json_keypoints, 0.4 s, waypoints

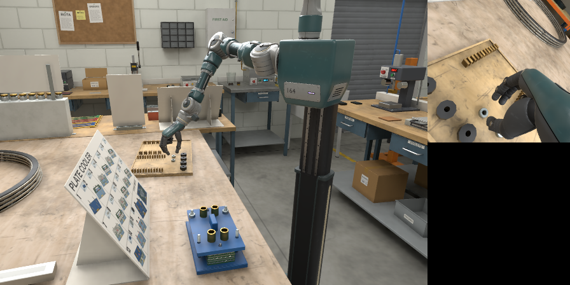R 248 -534 59, 1 1 -100, 93 -37 1, 27, tips 15 25 125, 23 68 125, 6 68 126, -10 40 66, -21 39 60. Base. Camera 1042 529 545, -67 -67 -32, -71 71 0
{"arm": {"points": [247.3, -534.3, 179.3, 226.3, -524.8, 59.2, 270.4, -542.3, 59.5], "thumb": [15.1, 25.4, 124.8], "index": [23.3, 67.7, 125.4], "middle": [6.2, 68.0, 125.5], "ring": [-9.6, 39.9, 66.2], "little": [-21.1, 38.8, 59.7]}, "base": [0.0, 0.0, 0.000]}

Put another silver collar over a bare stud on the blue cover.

{"arm": {"points": [246.8, -532.2, 144.3, 225.7, -522.6, 24.2, 270.3, -540.3, 24.5], "thumb": [15.0, 25.3, 124.9], "index": [23.3, 68.4, 125.5], "middle": [6.1, 67.2, 125.5], "ring": [-9.6, 39.9, 65.6], "little": [-20.9, 38.8, 59.7]}}
